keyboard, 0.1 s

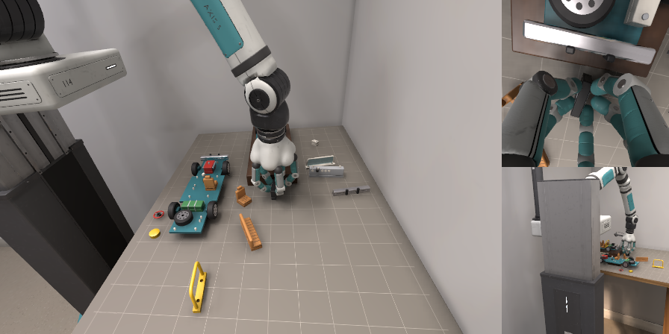R 24 371 478, 2 99 14, 70 8 -71, 21, tips 0 -20 146, 19 -4 146, 9 12 144, -11 17 145, -20 -7 146. Base. Camera 406, -6 55 84, 99 11 0

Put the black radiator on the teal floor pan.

> r2 s7 x15 ring 0 -1 0
